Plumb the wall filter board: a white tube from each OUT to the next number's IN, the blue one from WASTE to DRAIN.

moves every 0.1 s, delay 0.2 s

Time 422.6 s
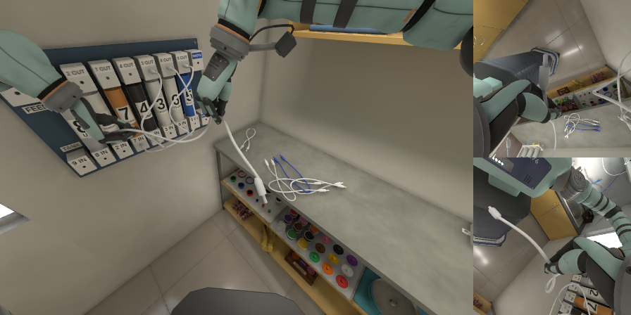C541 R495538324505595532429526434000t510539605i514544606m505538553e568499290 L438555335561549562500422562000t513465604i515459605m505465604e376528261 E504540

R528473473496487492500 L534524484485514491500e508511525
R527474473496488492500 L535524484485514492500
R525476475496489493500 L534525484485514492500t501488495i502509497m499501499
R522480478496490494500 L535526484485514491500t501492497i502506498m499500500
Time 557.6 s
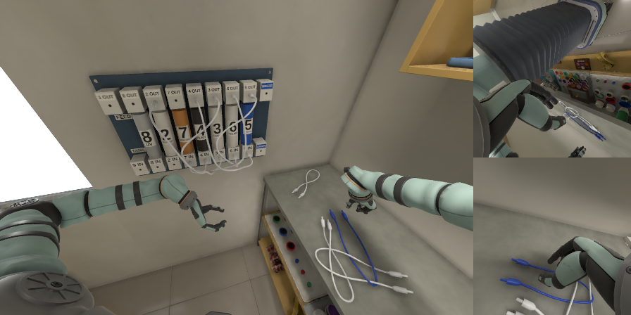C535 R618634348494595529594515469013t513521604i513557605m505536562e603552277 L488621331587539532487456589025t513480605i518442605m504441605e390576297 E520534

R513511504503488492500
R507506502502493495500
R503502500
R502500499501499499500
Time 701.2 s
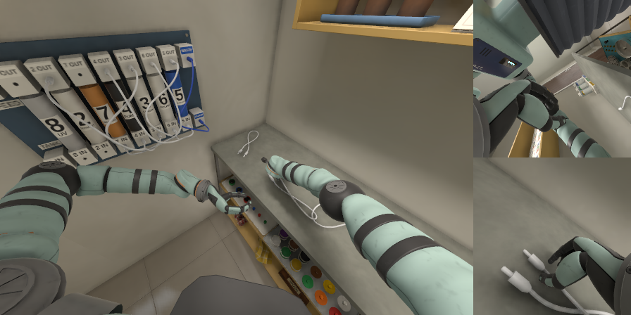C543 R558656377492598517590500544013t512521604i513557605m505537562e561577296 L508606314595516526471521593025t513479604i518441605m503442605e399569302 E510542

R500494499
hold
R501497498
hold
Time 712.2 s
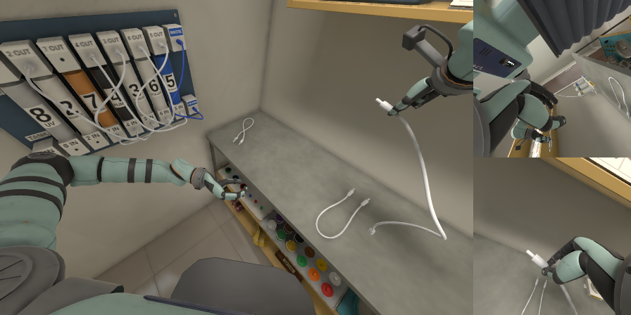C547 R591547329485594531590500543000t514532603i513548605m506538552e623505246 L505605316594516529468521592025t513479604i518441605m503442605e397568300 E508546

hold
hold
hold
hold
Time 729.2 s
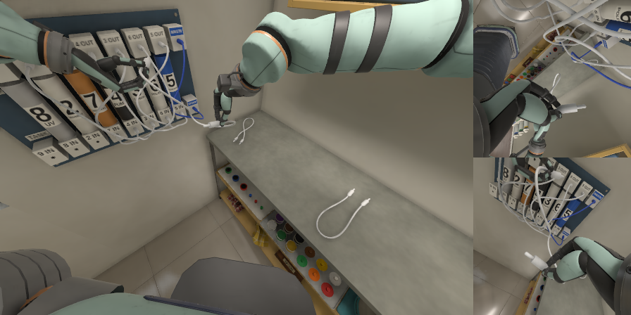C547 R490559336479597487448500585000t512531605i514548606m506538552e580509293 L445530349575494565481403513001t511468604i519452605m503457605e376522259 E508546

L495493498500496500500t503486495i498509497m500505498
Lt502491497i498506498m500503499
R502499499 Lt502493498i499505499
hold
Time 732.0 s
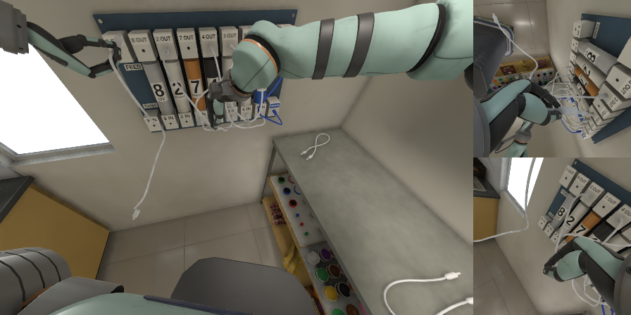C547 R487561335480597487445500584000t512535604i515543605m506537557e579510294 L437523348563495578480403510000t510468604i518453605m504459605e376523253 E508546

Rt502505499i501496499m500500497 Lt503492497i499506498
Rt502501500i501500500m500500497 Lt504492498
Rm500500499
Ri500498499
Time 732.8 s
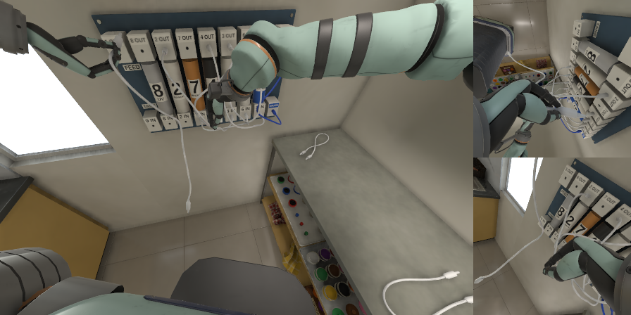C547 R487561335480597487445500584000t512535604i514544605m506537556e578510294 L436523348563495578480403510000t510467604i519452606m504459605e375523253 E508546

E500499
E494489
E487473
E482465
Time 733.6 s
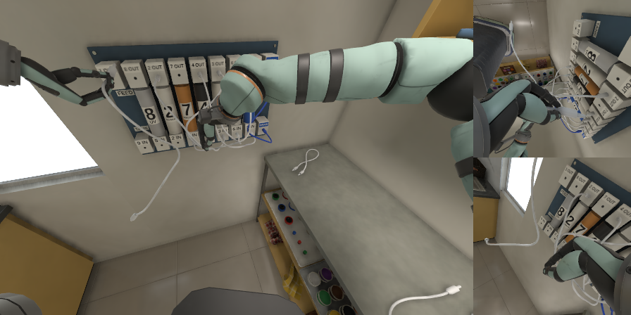C541 R480564333481597486440500580000t512535604i514544605m506537557e573513297 L429525342558495581479403509000t510467604i519452606m504459605e374525244 E505539

hold
Rt501503499i500497499
hold
hold
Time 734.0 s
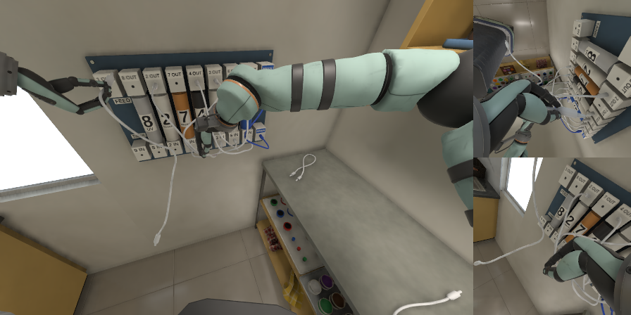C539 R479564332481597486439500579000t512535604i514544605m506537557e573513298 L428525341557495582479403509000t510467604i519452606m504459605e373526242 E504538

hold
hold
hold
hold
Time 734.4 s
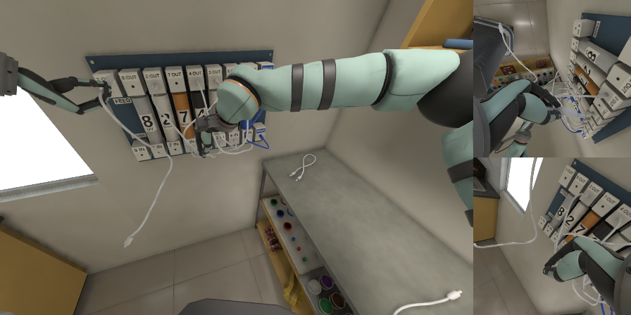C539 R479564332481597486439500579000t512535604i514544605m506537557e573513298 L428525341557495582479403509000t510467604i519452606m504459605e373526242 E504538

hold
hold
hold
hold
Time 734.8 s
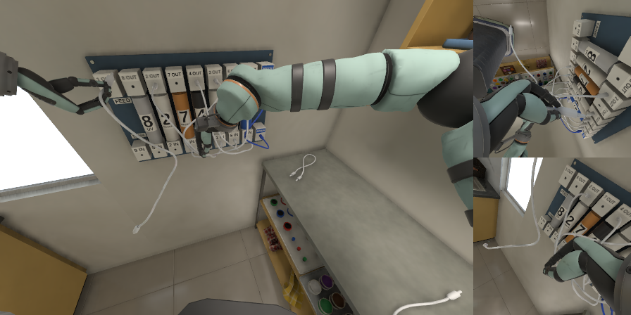C539 R479564332481597486439500579000t512535604i514544605m506537557e573513298 L428525341557495582479403509000t510467604i519452606m504459605e373526242 E504538

Ri500498499
hold
hold
hold
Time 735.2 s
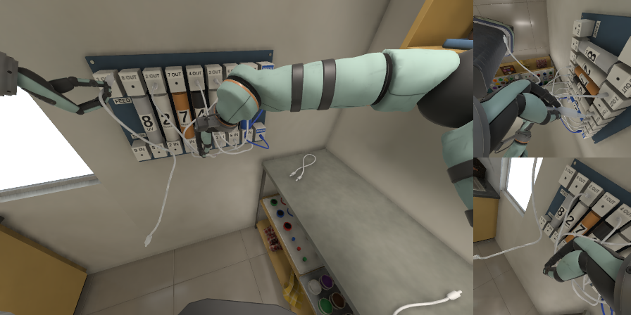C539 R479564332481597486439500579000t512535604i514544605m506537557e573513298 L428525341557495582479403509000t510467604i519452606m504459605e373526242 E504538

hold
Rt501498501i500501501m500500506
Rt500501501i500499501
Rt501502501i501498501
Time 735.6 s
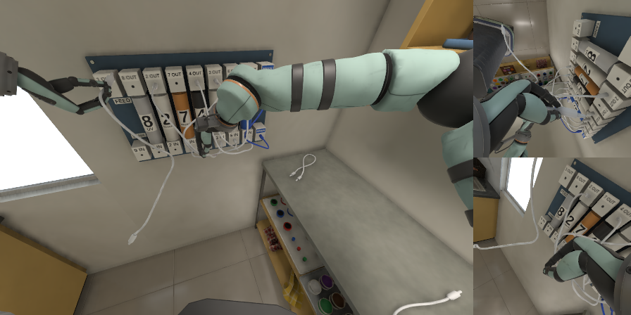C539 R479564332481597486439500579000t512535604i514544605m506537557e573513298 L428525341557495582479403509000t510467604i519452606m504459605e373526242 E504538

Rt502517493i503483492m499500500
Rt505533481i507467479m500500497
Rt505535478i507466476
Rt506526486i505475485m500500497
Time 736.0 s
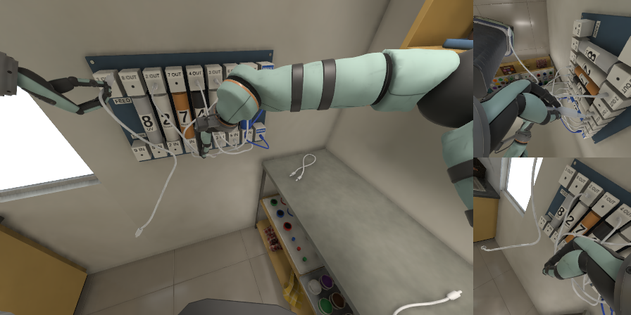C539 R479564332481597486439500579000t512536605i515543606m505537562e573513298 L428525341557495582479403509000t510467604i519452606m504459605e373526242 E504538

Rt506507496i502497499m500500498
Rt505498501i500509506m500500498
Rt504490503i499514507m500500498
Rt504491504m500500497
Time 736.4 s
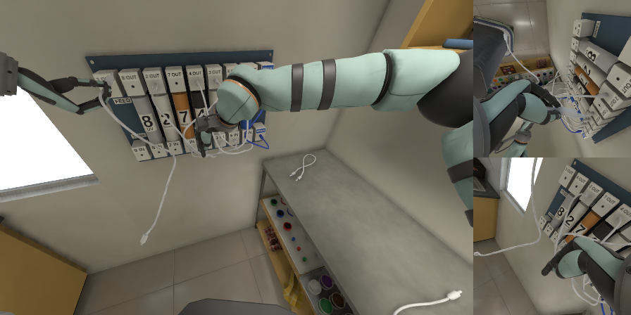C539 R479564332481597486439500579000t508548598i517527598m505538559e573513298 L428525341557495582479403509000t510467604i519452606m504459605e373526242 E504538

Rt503492503i500509503
Rm500499499
Rt503495502
Ri501507503m500499500
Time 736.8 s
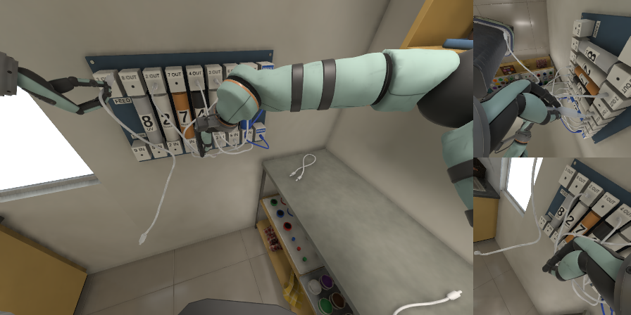C539 R479564332481597486439500579000t508543600i516535602m505538556e573513298 L428525341557495582479403509000t510467604i519452606m504459605e373526242 E504538

Rt502495502m500499501
hold
Rt502495502
hold
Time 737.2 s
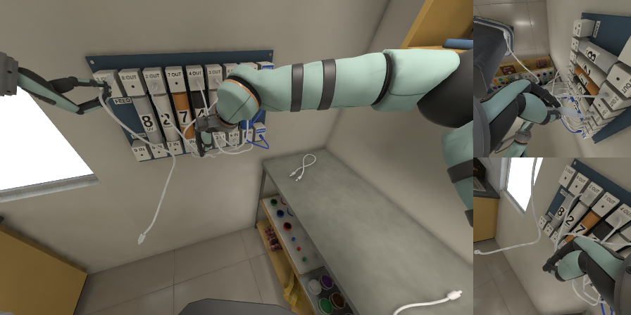C539 R479564332481597486439500579000t508542600i517536602m505537556e573513298 L428525341557495582479403509000t510467604i519452606m504459605e373526242 E504538

Ri501504502
hold
hold
L496509515497499499500
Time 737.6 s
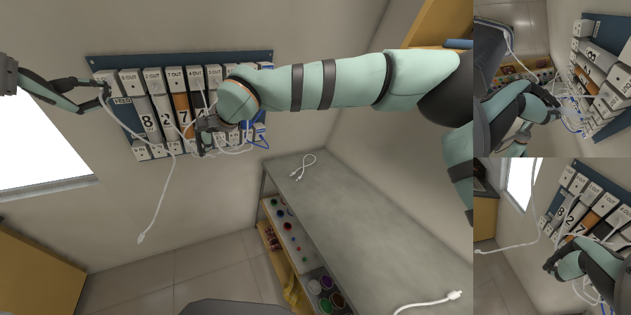C539 R479564332481597486439500579000t508541601i517538603m505537557e573513298 L428525341557495582479403509000t510467604i519452606m504459605e373526242 E504538

Rt501497501 L491520531493497498500
L490524537492496498500t504491497i499507497
L490524537493496498500t504489496i499508497m500503499
L491519532494497499500t504487495i498510496m500504498
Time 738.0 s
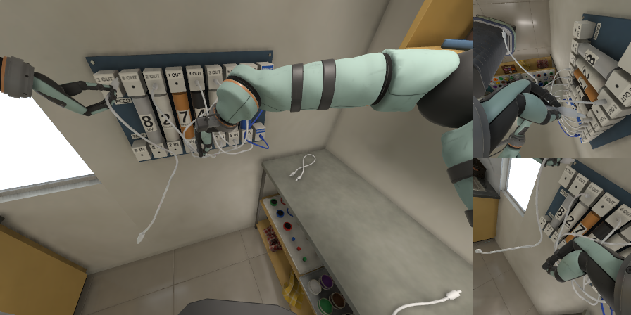C539 R479564332481597486439500579000t508540601i518539604m505537557e573513298 L426530348555498583477404513000t510467604i519452606m504459605e374525248 E504538

L492513527495498499500t504486495i498511496
L495505521t505484494i499512496m500505498
L497499515t505483493i499513495m501505498
L499497509
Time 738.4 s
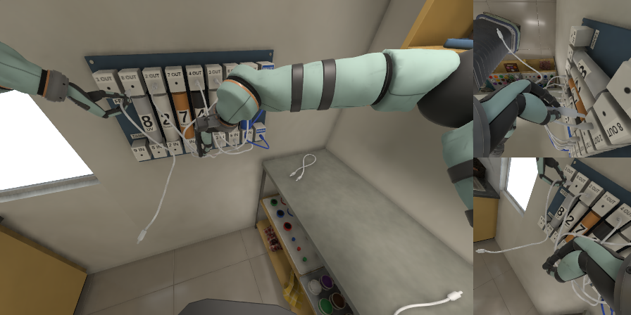C539 R479564332481597485439500579000t508540601i518539604m505537557e573513297 L421540363552505585474406522000t509467604i518452606m503460604e377525260 E504538

L500498504t505485494i499511495
L500498502500499500500t504490497i500508497m500502499
hold
Rt502498501 L501498499
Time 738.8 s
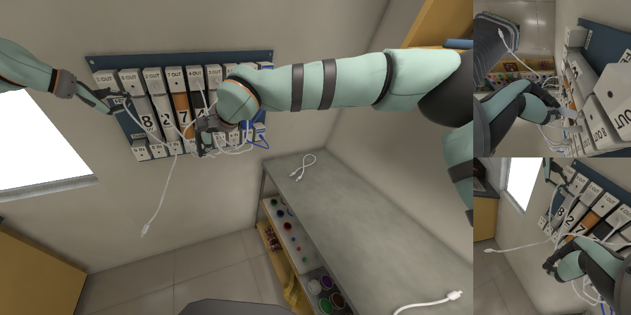C539 R479564332481597486439500579000t508539601i518540604m505537557e573513297 L420540369552505585474406522000t510467604i518453606m504460605e378525265 E504538

hold
hold
hold
hold
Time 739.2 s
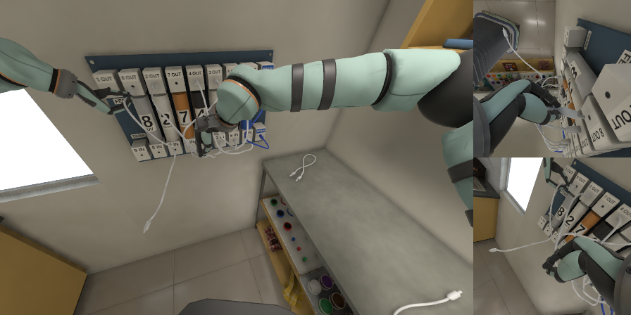C539 R479564332481597486439500579000t509539601i518540605m505537557e573513297 L419540369551505586474406522000t510467604i519453606m504460605e379525265 E504538

Rt502499501i500501500
hold
hold
hold
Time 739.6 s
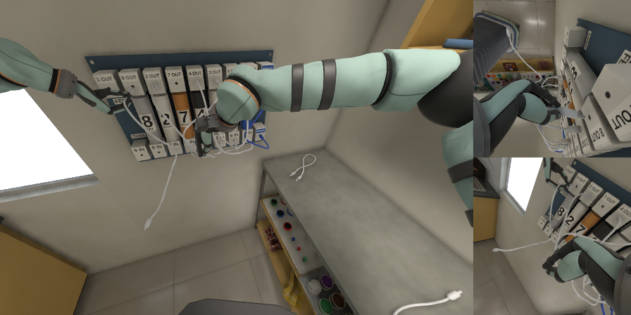C539 R479564332481597486439500579000t509539601i518540605m505537557e573513297 L419540369551505586474406522000t510467604i519453606m504460605e379525265 E504538

hold
hold
hold
hold
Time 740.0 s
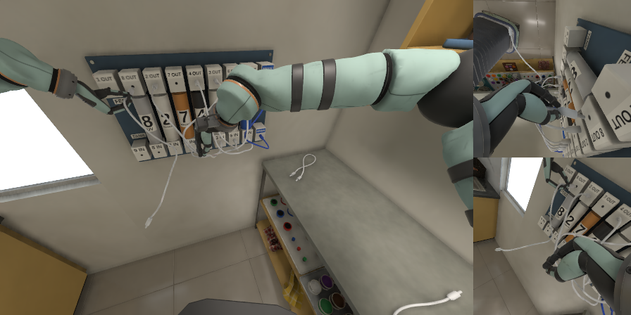C539 R479564332481597486439500579000t509539602i518541604m505537557e573513297 L419540369551505586474406522000t510467604i519453606m504460605e379525265 E504538

hold
hold
hold
hold
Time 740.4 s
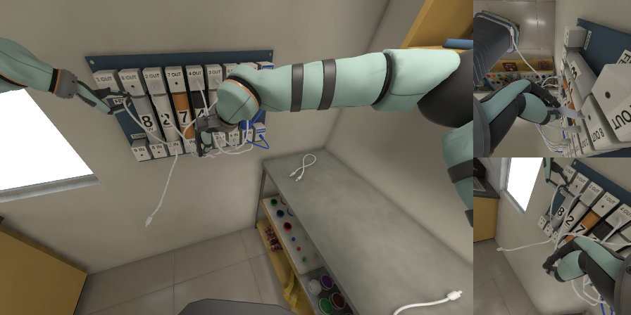C539 R479564332481597486439500579000t509539602i518541604m505537557e573513297 L419540369551505586474406522000t510467604i519453606m504460605e379525265 E504538

hold
hold
hold
hold
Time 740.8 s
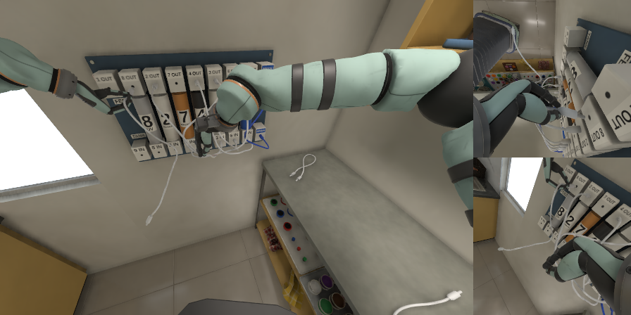C539 R479564332481597486439500579000t509539602i518541604m505537557e573513297 L419540369551505586474406522000t510467604i519453606m504460605e379525265 E504538

hold
hold
hold
hold
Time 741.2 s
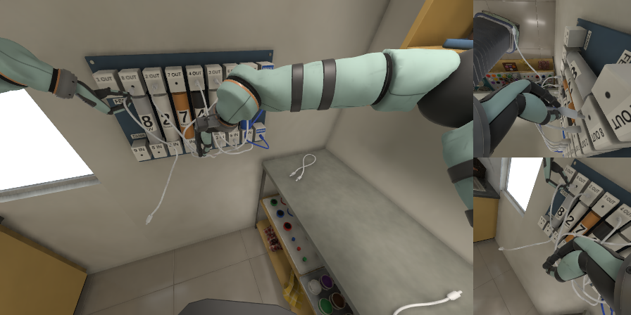C539 R479564332481597486439500579000t509539602i518541604m505537557e573513297 L419540369551505586474406522000t510467604i519453606m504460605e379525265 E504538

hold
hold
hold
hold
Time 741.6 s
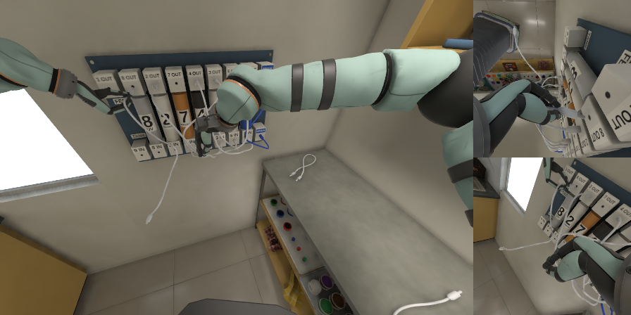C539 R479564332481597486439500579000t509539602i518541604m505537557e573513297 L419540369551505586474406522000t510467604i519453606m504460605e379525265 E504538

hold
hold
hold
hold
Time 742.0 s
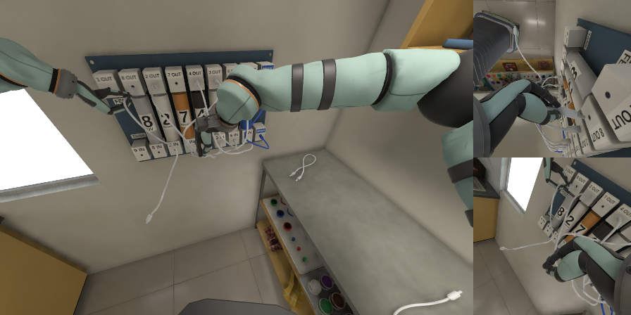C539 R479564332481597486439500579000t509539602i518541604m505537557e573513297 L419540369551505586474406522000t510467604i519453606m504460605e379525265 E504538

hold
L500498500
L499498501
L499498502
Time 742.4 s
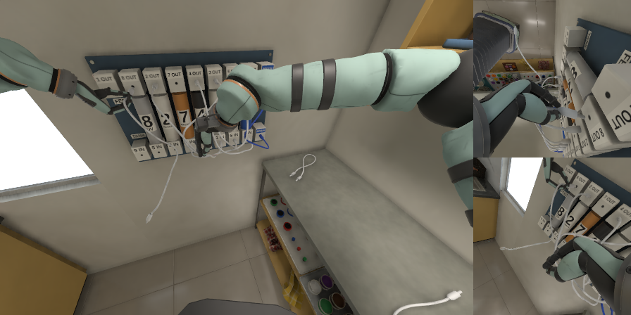C539 R479564332481597486439500579000t509539602i518541604m505537557e573513297 L419540369551505586474406522000t510467604i519453606m504460605e379525265 E504538

L500497503
L502496503499499500500
L503494502498498500500
Ri499500501 L504493500497498499500t504492498i498507498m500502499
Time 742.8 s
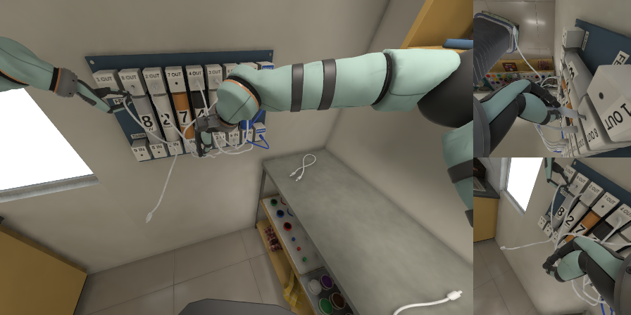C539 R479564332481597486439500579000t509539602i518541604m505537557e573513297 L418539371551506586474406522000t510467604i519453606m504460605e379525266 E504538

L505492499495497499500
L506491499494496499500
L506491499494496498500t504491497
L504493500
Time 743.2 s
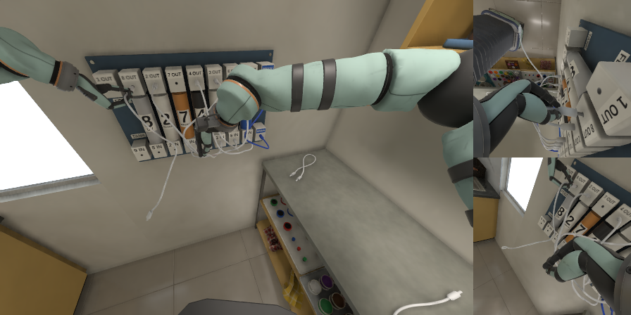C539 R479564332481597486439500579000t509539602i517541605m505537557e573513297 L420537372548511587472408527000t510467604i518452606m504460605e381524268 E504538

L502497501499499500500
L501498501i500509497m500503498
Lt503489496i500510496m500504498
Lt503487496i499512496
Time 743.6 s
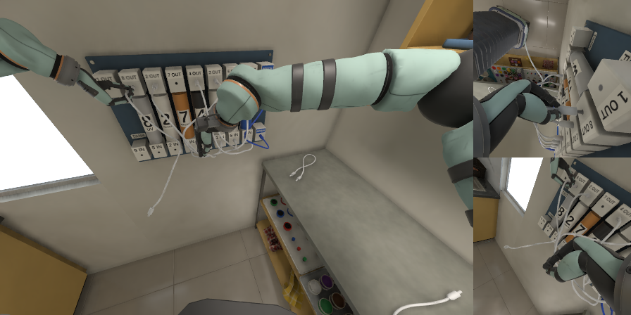C539 R479564332481597486439500579000t508539602i517541605m505537557e573513298 L420536372545514588469410530000t510467604i518451606m504460605e382522270 E504538

Lt504485494i498513495m500505497
Ri501501500 Lt504484494i498514495
Lt504482493i499515494m500505497
hold
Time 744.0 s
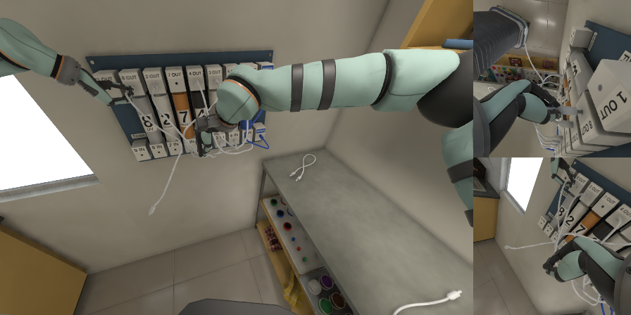C539 R479564332481597486439500579000t508539602i517541605m505537557e573513298 L420536372545514588469410530000t510466604i518451606m503461605e382522271 E504538

hold
Lm501505498
hold
hold
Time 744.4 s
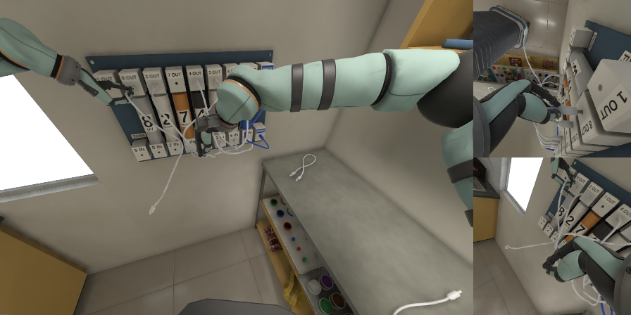C539 R479564332481597486439500579000t509539602i518541605m505537557e573513298 L420536372545514588469410530000t510465604i519452606m503461604e382522271 E504538

hold
hold
hold
hold
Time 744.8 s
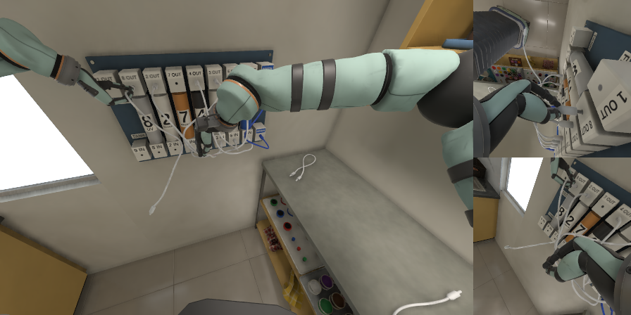C539 R479564332481597486439500579000t509539602i518541605m505537557e573513298 L420536372545514588469410530000t510466604i519452606m503462604e382522271 E504538

hold
hold
Ri499500500
hold
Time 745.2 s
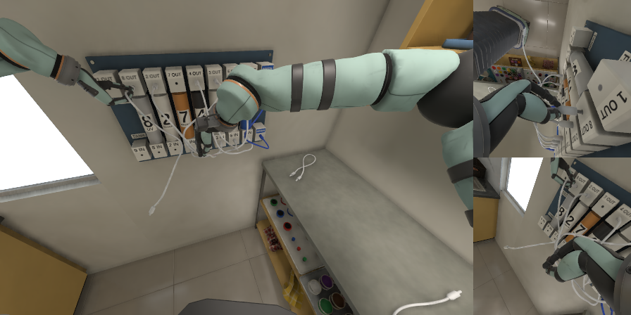C539 R479564332481597486439500579000t509539602i518541605m505537557e573513298 L420536372545514588469410530000t510466604i519452606m503462604e382522271 E504538

L501498502500500500500t506472485i497523489m502508495
L499499506499500499500t509459470i496532480m502513491
L498500510t511455463i496536476m502515490
L498500512i496536475m502515490
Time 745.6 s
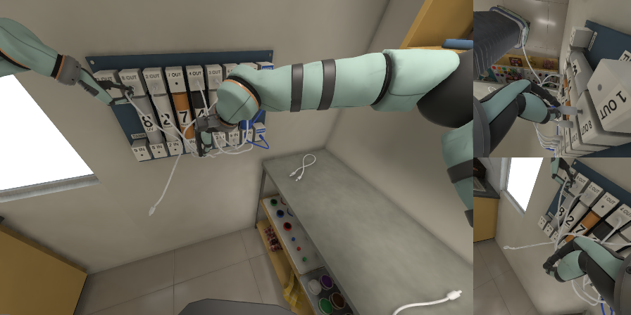C539 R479564332481597486439500579000t509539602i517541605m505537557e573513298 L420536373545514588469410531000t510465604i519452606m503463604e382522271 E504538

L498501511
L497502513t511456463i496537475e506497509
L497502515
L497502516
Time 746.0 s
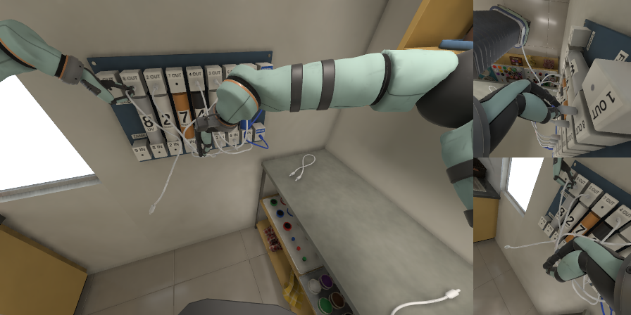C539 R479564333481597486439500579000t509539602i517541605m505537557e572513300 L419536377545515588468410531000t511464604i519451606m504464603e383523276 E504538

L497503515
Ri501500500 L498503515
L498503515
L498502515
